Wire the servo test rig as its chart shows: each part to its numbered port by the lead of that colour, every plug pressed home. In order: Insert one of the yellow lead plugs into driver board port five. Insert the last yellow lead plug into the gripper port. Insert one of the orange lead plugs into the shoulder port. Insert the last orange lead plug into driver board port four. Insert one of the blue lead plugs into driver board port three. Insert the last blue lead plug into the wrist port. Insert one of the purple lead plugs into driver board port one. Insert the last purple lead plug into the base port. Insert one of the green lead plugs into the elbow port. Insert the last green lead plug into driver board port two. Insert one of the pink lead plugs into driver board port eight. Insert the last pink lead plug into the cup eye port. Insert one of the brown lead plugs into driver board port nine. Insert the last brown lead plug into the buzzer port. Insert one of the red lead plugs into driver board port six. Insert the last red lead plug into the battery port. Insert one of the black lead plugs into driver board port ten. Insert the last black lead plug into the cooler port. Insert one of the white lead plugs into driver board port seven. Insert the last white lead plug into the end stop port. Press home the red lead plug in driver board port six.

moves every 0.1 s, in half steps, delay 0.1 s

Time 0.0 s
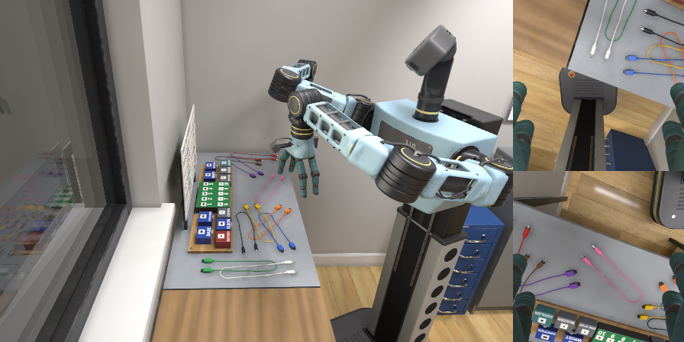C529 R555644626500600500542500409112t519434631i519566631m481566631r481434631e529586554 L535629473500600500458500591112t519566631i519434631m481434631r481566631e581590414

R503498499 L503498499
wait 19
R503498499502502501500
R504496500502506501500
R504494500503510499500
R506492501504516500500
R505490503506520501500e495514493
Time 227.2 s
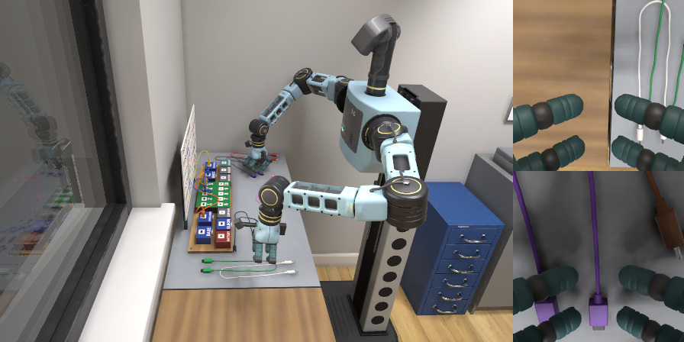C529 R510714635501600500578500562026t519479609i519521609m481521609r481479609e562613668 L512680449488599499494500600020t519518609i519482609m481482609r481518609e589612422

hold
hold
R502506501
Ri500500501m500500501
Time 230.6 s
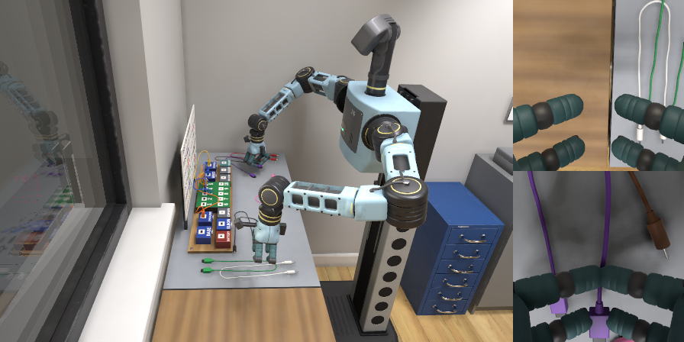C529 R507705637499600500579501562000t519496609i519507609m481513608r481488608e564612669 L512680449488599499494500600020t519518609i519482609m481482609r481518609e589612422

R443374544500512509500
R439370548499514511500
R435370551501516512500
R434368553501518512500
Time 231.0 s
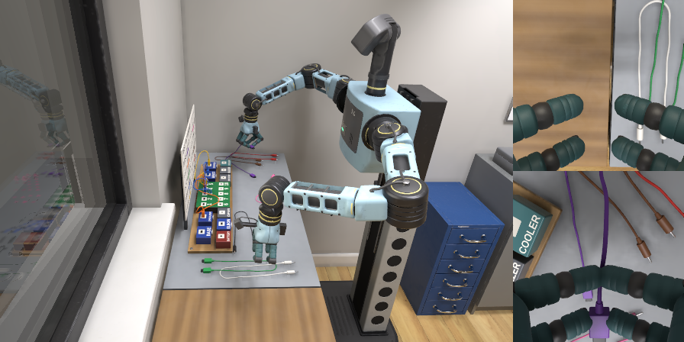C529 R496681646493600500584506555000t519496609i519507609m481513608r481488608e569607672 L512680449488599499494500600020t519518609i519482609m481482609r481518609e589612422

R435368551501520512500
R439368548500520513500e480470490
R443368544500520513500e483466489
R452372539501520516500
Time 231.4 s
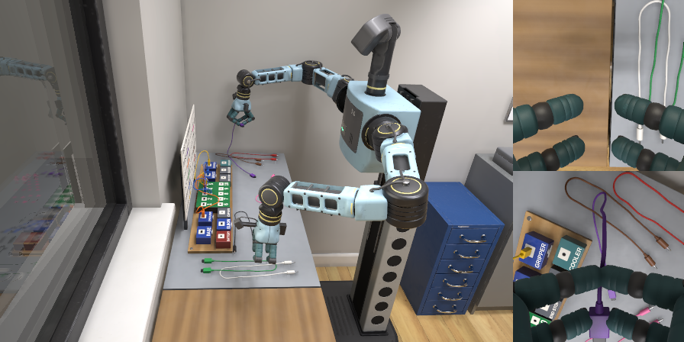C529 R485660654486599501588512545000t519497609i519507609m481513608r481488608e568604671 L512680449488599499494500600020t519518609i519482609m481482609r481518609e589612422

R464382529502518514500
R477396520501518512500
R490406511501516512500
R497410505502514510500
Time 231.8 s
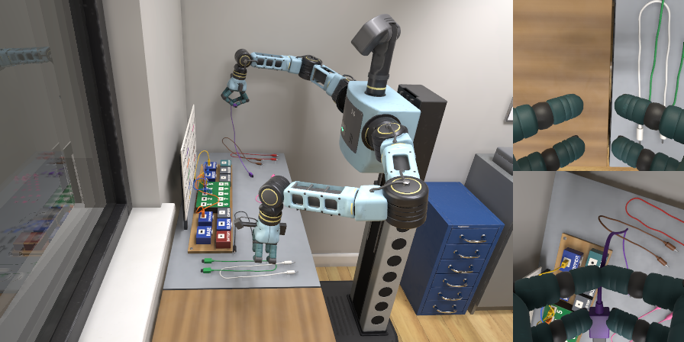C529 R479638659478597503592520534000t519497609i519507609m481513608r481488608e565598669 L512680449488599499494500600020t519518609i519482609m481482609r481518609e589612422

R504410502502514510500
R503408499500512509500
R503410499500512509500
R503410499500512509500
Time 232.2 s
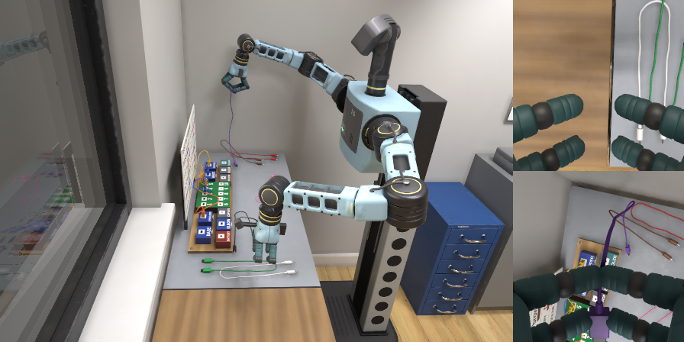C529 R478623659473596505593525528000t519497609i519507609m481513608r481488608e565595669 L512680449488599499494500600020t519518609i519482609m481482609r481518609e589612422

R503410499501512507500e491466487
R504410500501510507500
R504408500499508506500
R504414500499508506500
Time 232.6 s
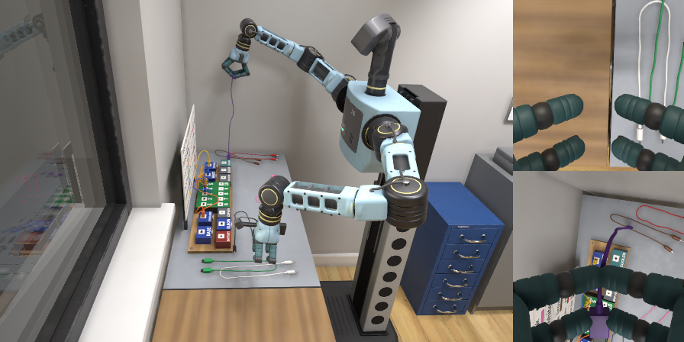C529 R479607659469595507593529521000t519497609i519507609m481513608r481488608e564590667 L512680449488599499494500600020t519518609i519482609m481482609r481518609e589612422

R502440501
hold
hold
R503498499
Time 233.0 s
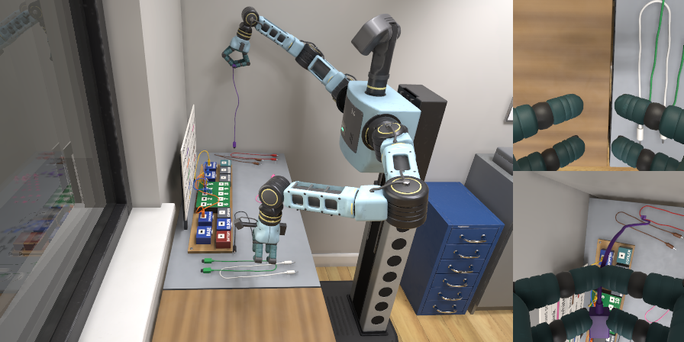C529 R479598659467594507593531518000t519497609i519507609m481513608r481488608e562585664 L512680449488599499494500600020t519518609i519482609m481482609r481518609e589612422

hold
hold
hold
hold
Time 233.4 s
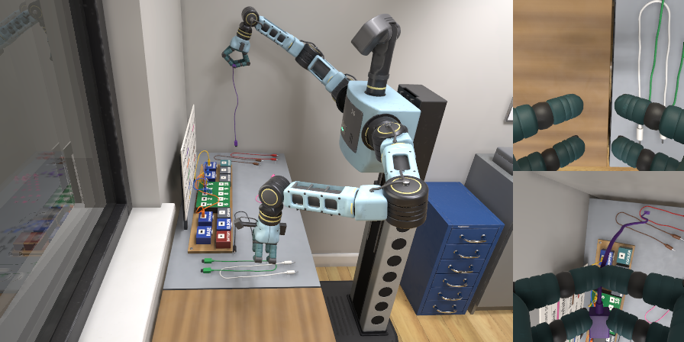C529 R479598659467594507593531518000t519497609i519507609m481513608r481488608e562585664 L512680449488599499494500600020t519518609i519482609m481482609r481518609e589612422

hold
hold
hold
hold
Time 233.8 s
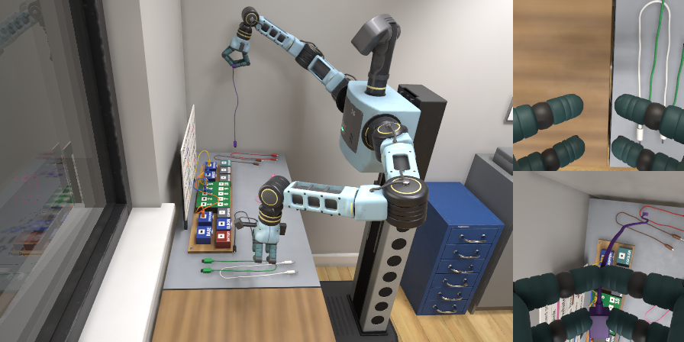C529 R479598659467594507593531518000t519497609i519507609m481513608r481488608e562585664 L512680449488599499494500600020t519518609i519482609m481482609r481518609e589612422

hold
hold
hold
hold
